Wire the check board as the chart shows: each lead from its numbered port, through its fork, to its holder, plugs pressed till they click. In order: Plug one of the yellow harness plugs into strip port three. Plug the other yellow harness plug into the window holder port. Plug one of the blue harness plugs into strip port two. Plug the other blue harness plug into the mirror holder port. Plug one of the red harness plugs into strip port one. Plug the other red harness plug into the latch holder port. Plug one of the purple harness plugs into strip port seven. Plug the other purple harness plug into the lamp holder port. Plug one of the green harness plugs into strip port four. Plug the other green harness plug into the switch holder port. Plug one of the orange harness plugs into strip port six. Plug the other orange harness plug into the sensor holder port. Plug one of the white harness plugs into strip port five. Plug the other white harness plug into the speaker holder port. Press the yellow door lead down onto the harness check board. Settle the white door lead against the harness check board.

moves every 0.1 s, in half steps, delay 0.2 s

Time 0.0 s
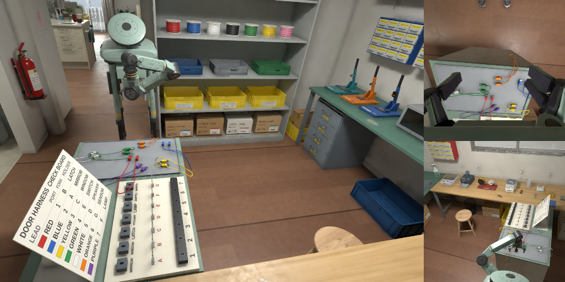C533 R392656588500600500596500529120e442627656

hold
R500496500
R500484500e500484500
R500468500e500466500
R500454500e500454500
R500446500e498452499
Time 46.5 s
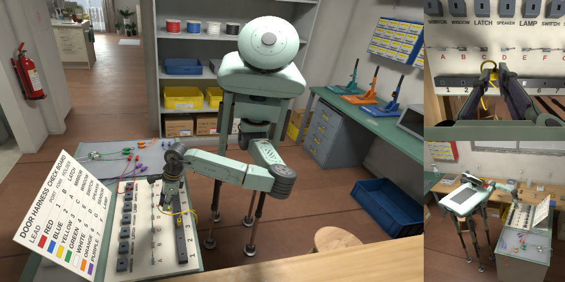C533 R467686410482598496478500597017e566636396

R461500485
R470500486
R485500493
hold
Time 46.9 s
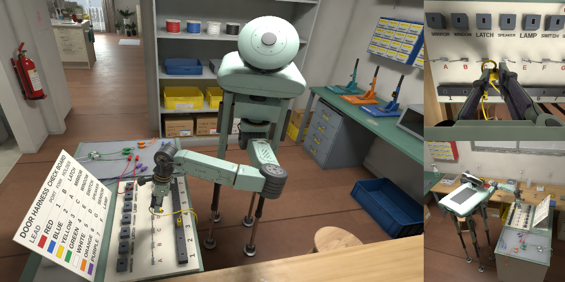C533 R459686407482598497478499597017e558635396

hold
R502500491e501512498
R504500482e504512498
R505500478e506506499
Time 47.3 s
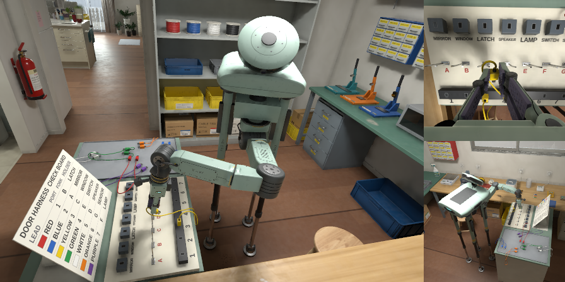C533 R458686406482598496478500597017e558636396

R504500482e507498501
R503500490
hold
hold
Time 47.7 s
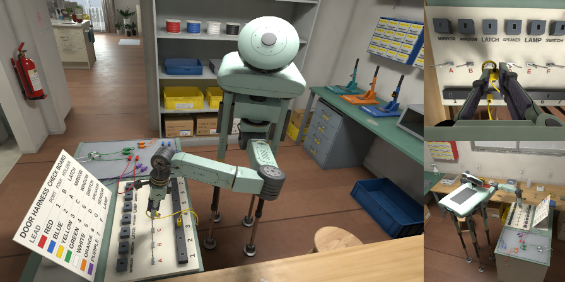C533 R459686403482598496478499597017e559637396

hold
R484502495
R466502491
R452502487
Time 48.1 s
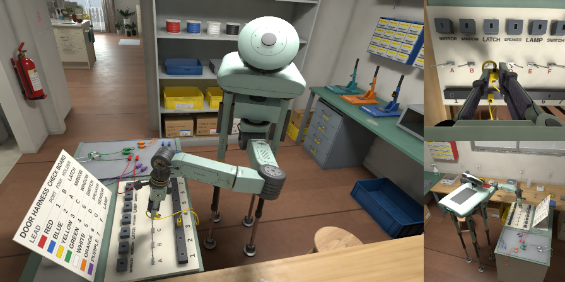C533 R458686402482598496478500597017e558637396

R446506485
R450520486500500497500
R462536490501500493500
R474548495502500488500
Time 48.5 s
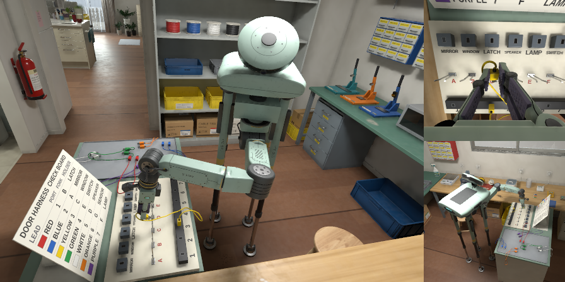C533 R447688399483599497478499597017e547637397

R480552497502500488500
R482552496502500491500
R486546492500500497500
R494522482495502519500
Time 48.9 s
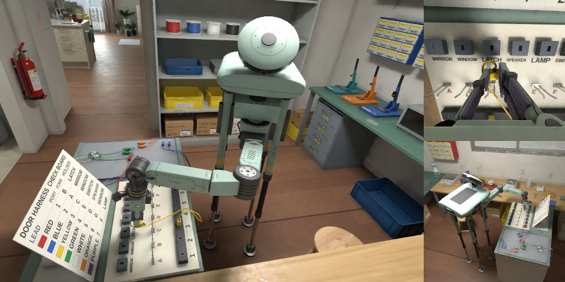C533 R442699398491600498478500597017e538641398

R501496476491502541500
R508480473489502555500
R510476472488502560500
R506474467487504561500e626572502
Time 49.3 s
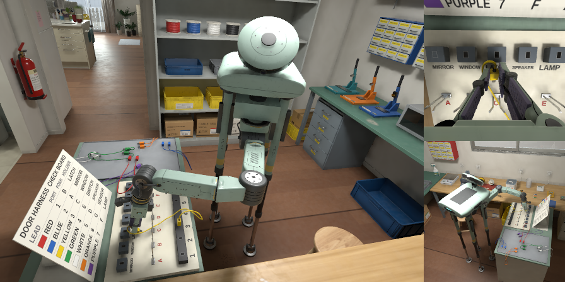C533 R442700394468595493479500598017e551646396

R503476464490504558500e608580512
R489484456494504549500
R480492448498506534500
R476496453501506521500
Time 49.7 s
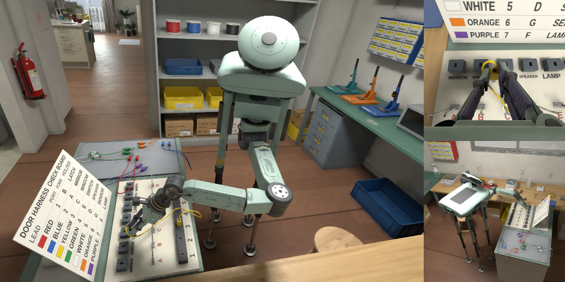C533 R442696386433574489481498598017e572661397

R481498462502504514500
R488498480
R496500492500500503500
hold
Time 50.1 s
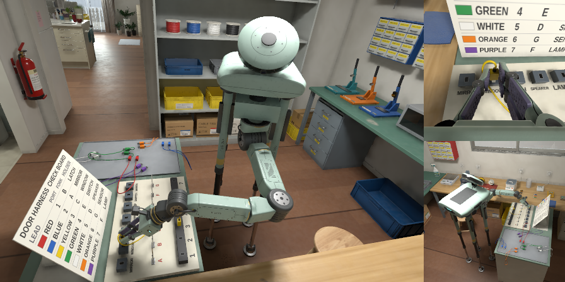C533 R438695378425566492485496599017e572666398

hold
R500504500499500507500
R500506500498500516500
R502510501495498522500
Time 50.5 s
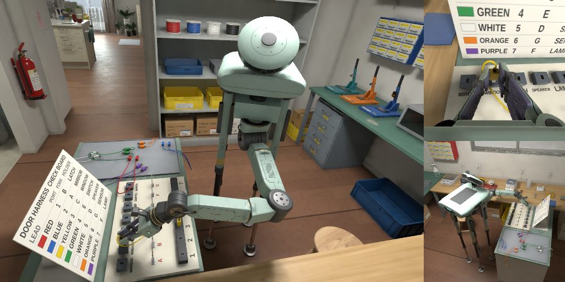C533 R438695378424564492485495599017e573667398

R502512504495500522500
R502514501498500516500
R500516500499500507500
R500518500
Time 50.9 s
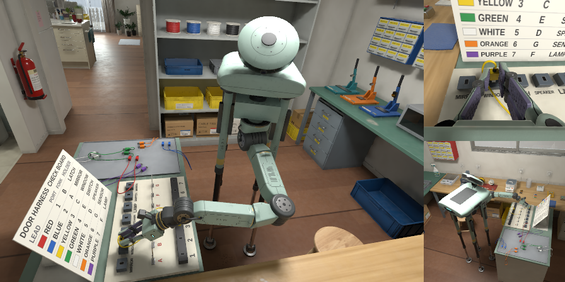C533 R438698378415552490485496599017e578677401

R500518500
R500516500
hold
R498516499
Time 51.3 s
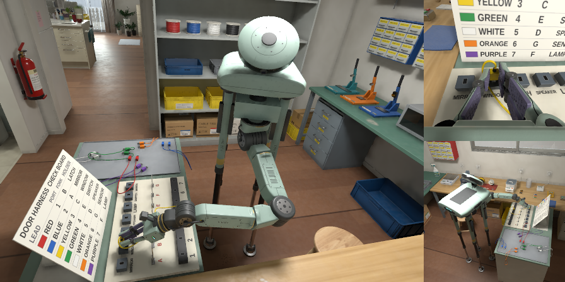C533 R438699378414550490486496599017e579679402

hold
R498514499
R500504497500506497500
R500498497500512497500
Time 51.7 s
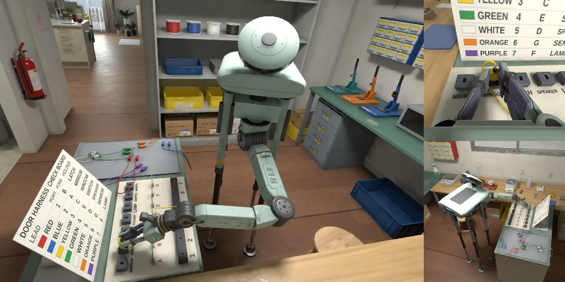C533 R438700378415551490485496599017e578679402

R500504497501510498500
R498510499
R500512500
hold
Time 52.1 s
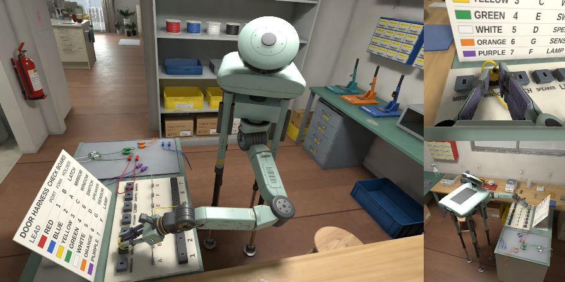C533 R438700378414551495491495600017e578678402

R498512499500500497500
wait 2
R498516499
R498522499
R498528499
R497532498
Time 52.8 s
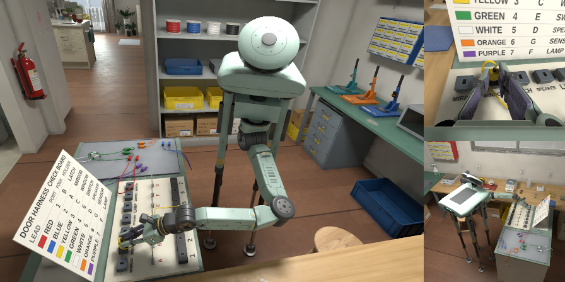C533 R438700378414550495491496600017e578679402

hold
hold
R496526499
hold
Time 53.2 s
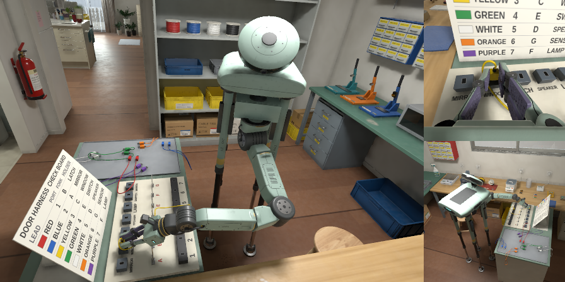C533 R438701378413549495491496600017e579680403

R496520499
R498512499
R498502499501500493510
hold
R497500500500500497500
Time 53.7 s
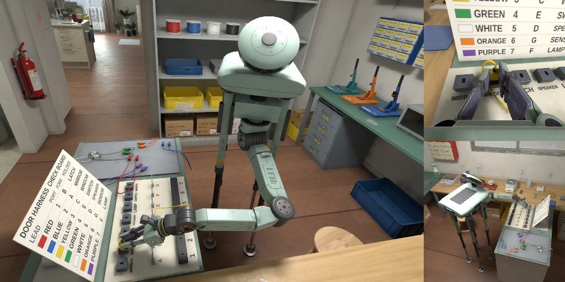C533 R438701378414550495491496600018e578679402

hold
R500500500
hold
hold
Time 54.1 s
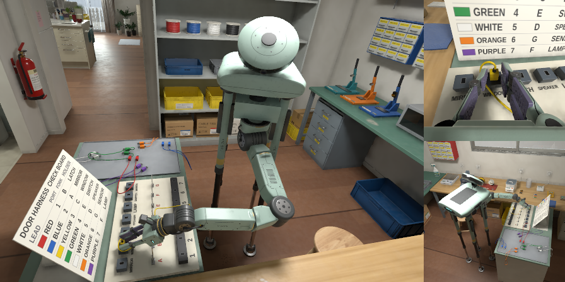C533 R438701378415552495491496600027e578678402

hold
R514490501
R532474502
R552452508501498498500
R559434519501494496500
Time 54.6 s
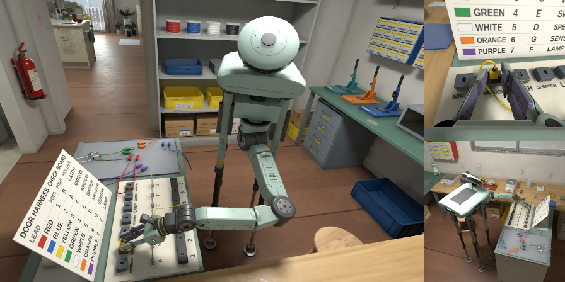C533 R441699378415552495491496600028e581677402

R544416545501486486500
R518410573504480475500
R500428600508474468500
R497450617510470462500
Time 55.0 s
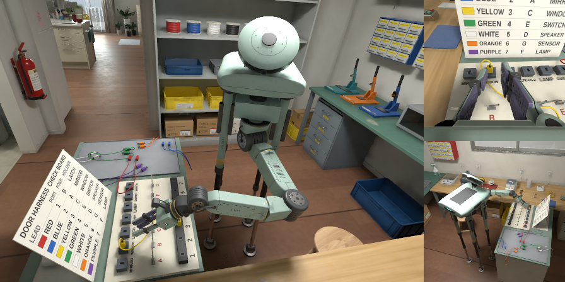C533 R450683387421560488482496598028e587664401

R498480626511468457500
R498500631515468456500
R500510632518468458500
R500512632519468459500
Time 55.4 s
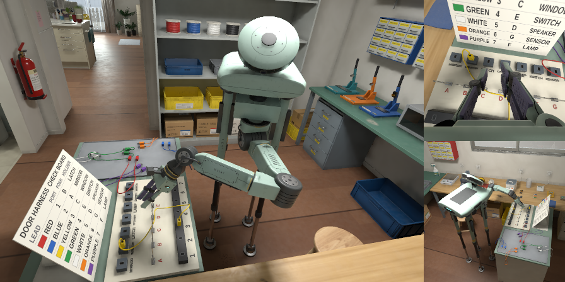C533 R450677412445581478459497591028e568641396

R498512634522468459500
R499512637524468460500
R500510635525468466500
R499510637526466470500
